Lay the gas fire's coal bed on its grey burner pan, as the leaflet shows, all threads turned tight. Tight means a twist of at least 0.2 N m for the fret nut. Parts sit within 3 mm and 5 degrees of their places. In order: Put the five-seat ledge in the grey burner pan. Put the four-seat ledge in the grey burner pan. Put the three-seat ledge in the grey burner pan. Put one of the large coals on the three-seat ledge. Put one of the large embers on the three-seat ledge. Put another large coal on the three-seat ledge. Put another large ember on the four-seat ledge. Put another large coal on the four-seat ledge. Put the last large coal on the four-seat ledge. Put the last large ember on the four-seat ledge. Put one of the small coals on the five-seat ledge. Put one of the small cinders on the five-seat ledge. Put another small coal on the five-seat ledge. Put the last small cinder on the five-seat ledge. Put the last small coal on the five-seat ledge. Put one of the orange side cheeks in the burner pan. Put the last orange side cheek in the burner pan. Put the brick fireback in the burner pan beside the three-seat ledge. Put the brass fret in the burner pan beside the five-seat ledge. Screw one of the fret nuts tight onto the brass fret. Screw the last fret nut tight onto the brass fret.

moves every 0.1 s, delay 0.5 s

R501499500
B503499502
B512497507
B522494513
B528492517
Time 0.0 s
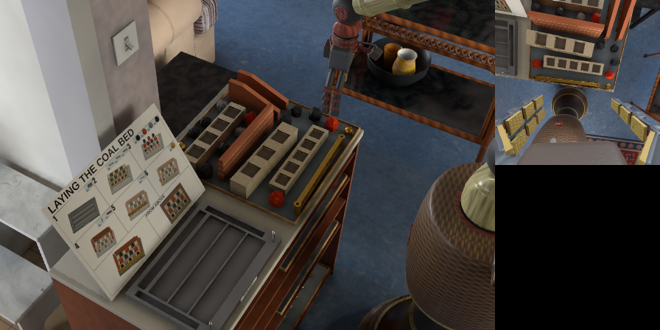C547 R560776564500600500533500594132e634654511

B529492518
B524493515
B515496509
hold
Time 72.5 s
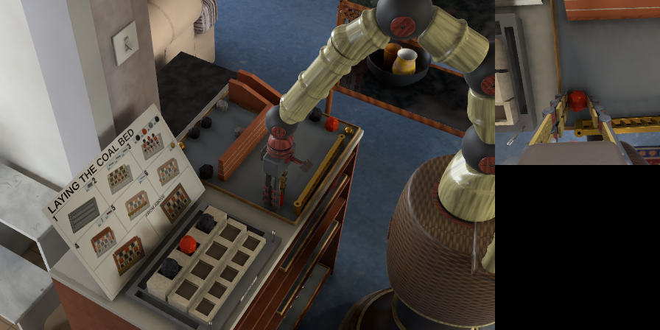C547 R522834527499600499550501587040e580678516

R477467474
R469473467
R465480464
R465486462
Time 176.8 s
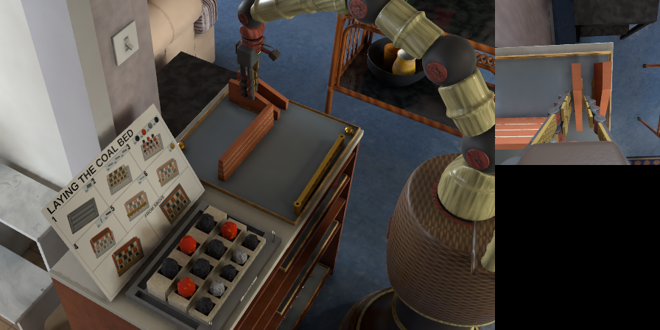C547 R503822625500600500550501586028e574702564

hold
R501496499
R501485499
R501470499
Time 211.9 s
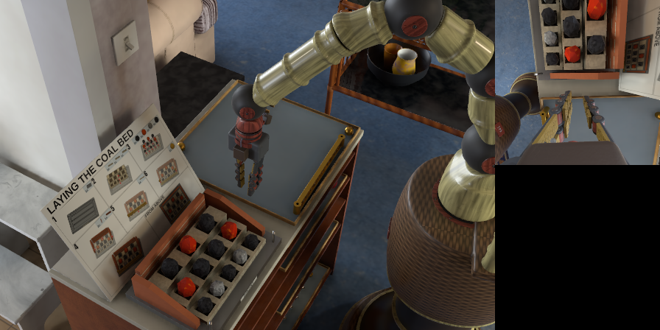C547 R504810519499600499413500549024e584672510

R547502531
R547503530
R546504529
R537505524
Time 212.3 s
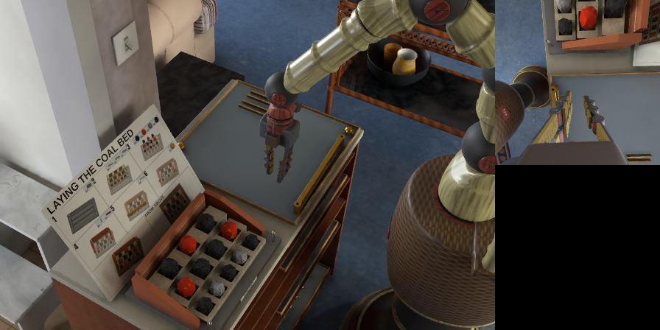C547 R523811531499600499413500548024e596667515

R526507517
R513505509
R505502503
hold
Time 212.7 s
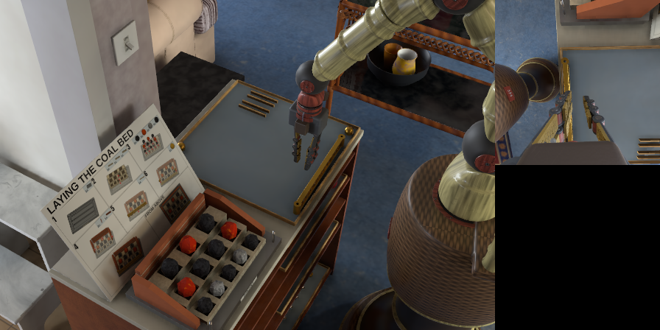C547 R542813544499600498412500548024e606664519

R501498500501500500500
hold
R501500499
R498508495
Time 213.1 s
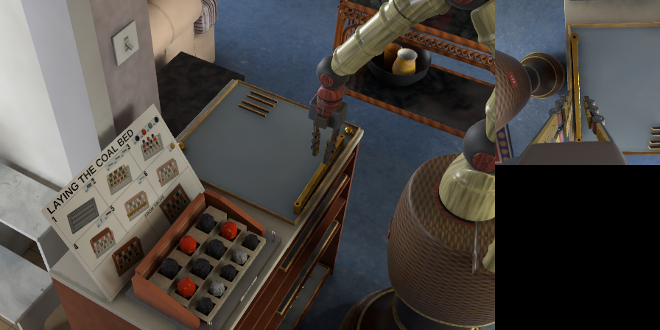C547 R553816552499600498412500548024e610664522

R496518492
R496527491e475513509
R497532492e473516510
R499527495e478515509
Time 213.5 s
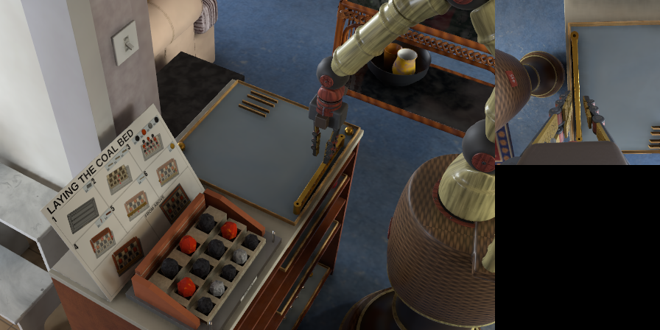C547 R553816552500600499412500548024e610664522

R501518498e486512506
R501507500e492505503
Re495503501
hold
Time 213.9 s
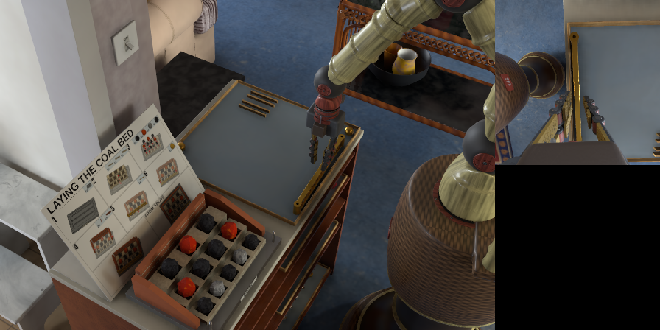C547 R552825549500600500412500548024e602668524

hold
hold
hold
R500499499
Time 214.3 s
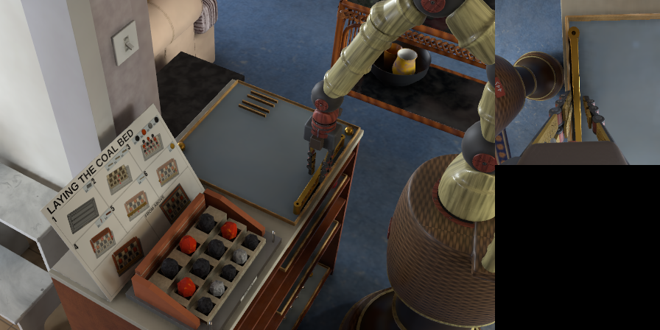C547 R552832548500600500412500548024e598671526

hold
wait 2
R501498500500500500476
hold
hold
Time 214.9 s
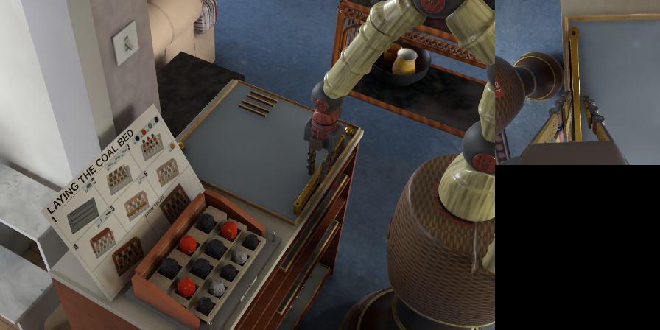C547 R551832548500600500412500548024e598671526

hold
hold
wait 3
R500496500
R500486500
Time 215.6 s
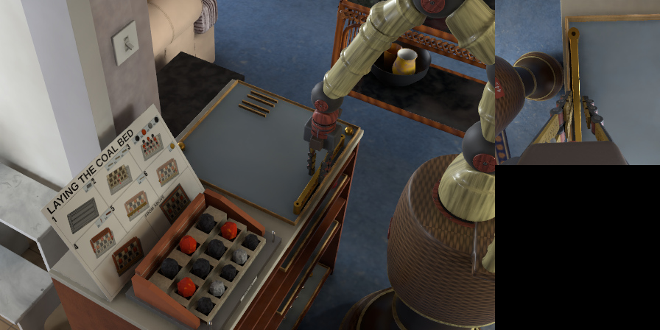C547 R551832548500600500412500548018e598671526

R499472498
R495459490
R489453478501500500500
R481460466
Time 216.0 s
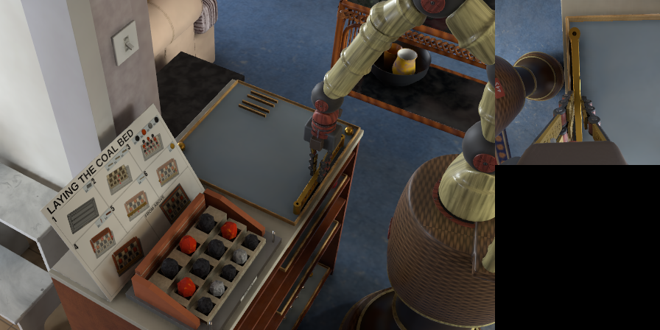C547 R551832548500600500412500548013e598671526

R475471458
R472483454
R471487453
R472489452
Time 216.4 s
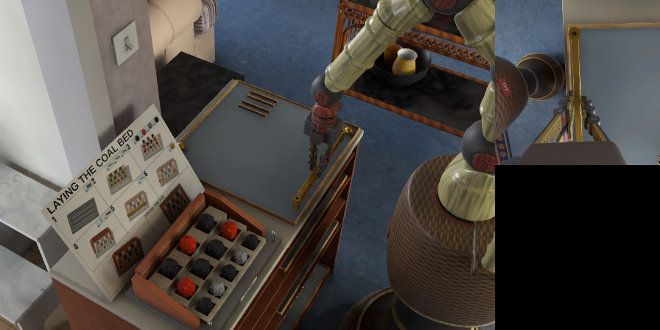C547 R550823546499600499412500548013e604667522

R472489452
R473489452
R473489452
R472489452500501501500
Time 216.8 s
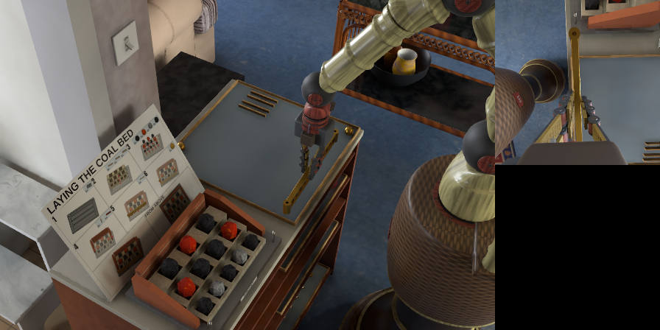C547 R541812530500600501413500548013e607662513

R471489452
R471489452
R472489452
R472489452
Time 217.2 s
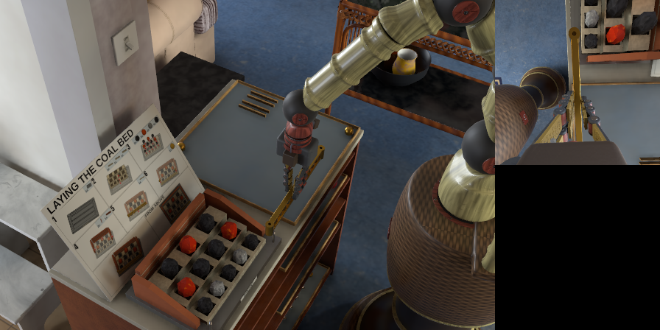C547 R530809510500600500412500548013e602663506

R472489452
R472492452
R472496452
R474507455
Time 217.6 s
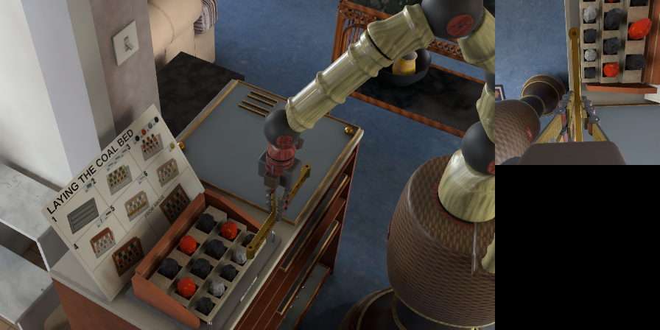C547 R519806490500600501413499549013e596665498

R477517461
R486525476
R494525490
R501515499
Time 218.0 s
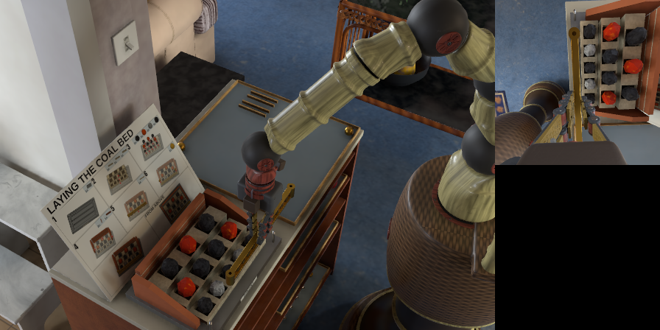C547 R507803470500600501413499549013e588669490

R502503501
R501495501500501500500
hold
hold
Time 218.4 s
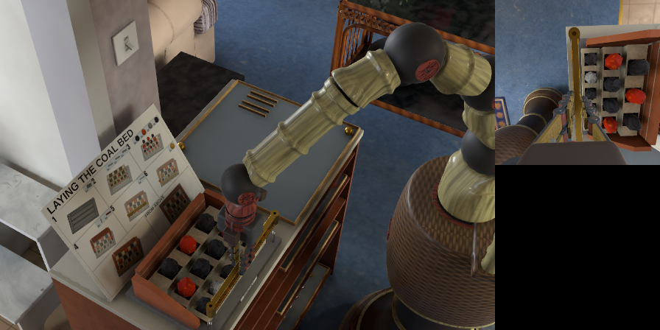C547 R498811454500600501413500549013e578677481

R501498501
R502499501501501499500
R503501501
R502502501
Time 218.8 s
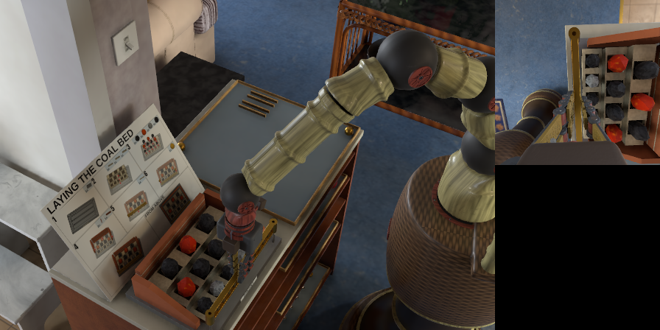C547 R498815453499600500413499549013e576679481

R500503501
R499504501
R499503500
R499504500
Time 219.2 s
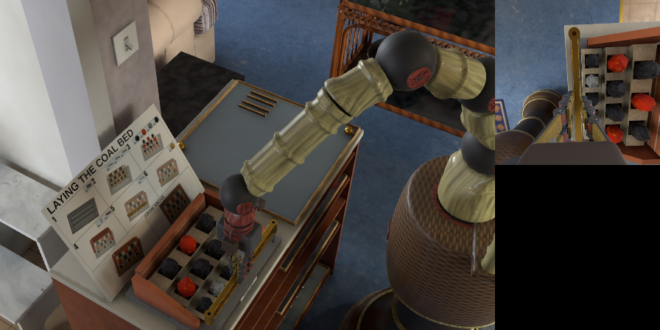C547 R498816454500600500414500550013e576680481

R501503499
hold
R503499499
hold
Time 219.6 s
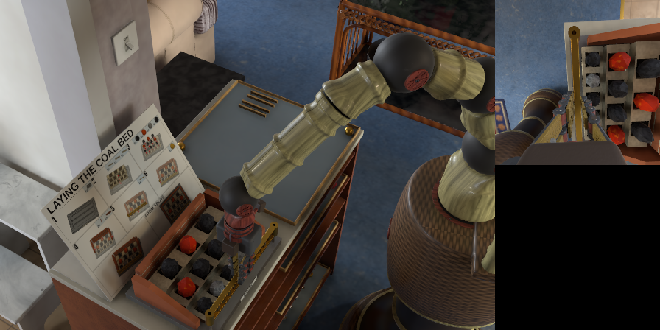C547 R498818454501600500414500550014e574681480

R503500499
R501501500
hold
hold
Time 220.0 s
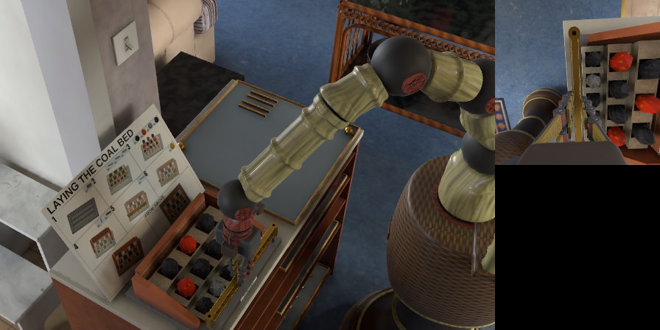C547 R498819454501600501414500550014e574682479

R501497500500500500500
R501494500501500500500
R501493500
hold
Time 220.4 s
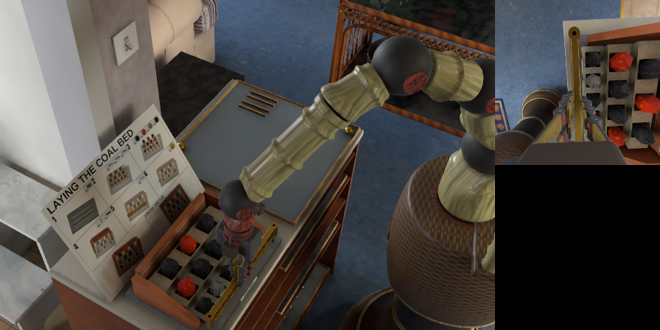C547 R498819454500600501414500550013e574682479

hold
hold
R502495500
R502496499
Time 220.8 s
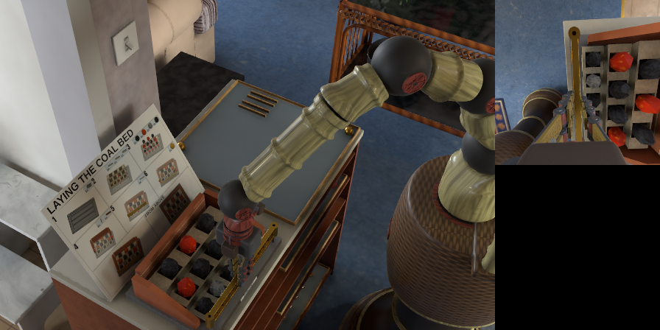C547 R498819454501600501414500550013e574682479

R502498499
R502499499
R501499500
R500499501
R499499501
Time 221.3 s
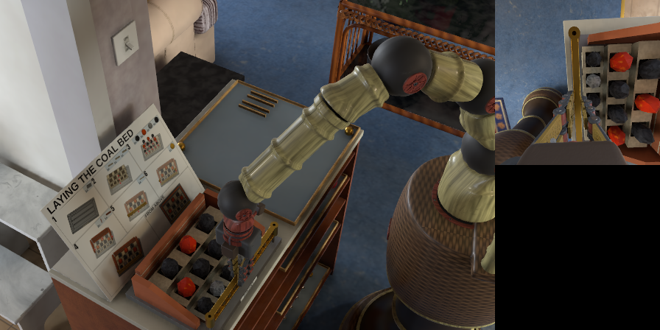C547 R498819453501600502414500550013e574682479

R499499501
R500500501
R501501500
hold
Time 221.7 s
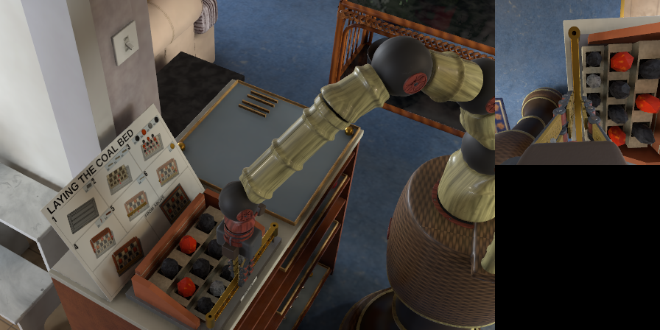C547 R498819453501600502414499550013e574682479

hold
R501497500501500500500
R501494500
R501493500
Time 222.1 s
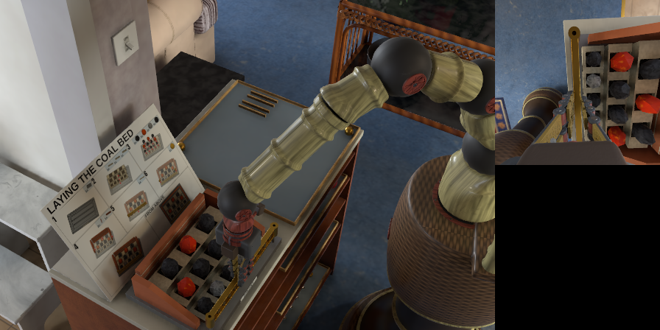C547 R498819453501600502414500550013e573682479

hold
hold
hold
hold
hold
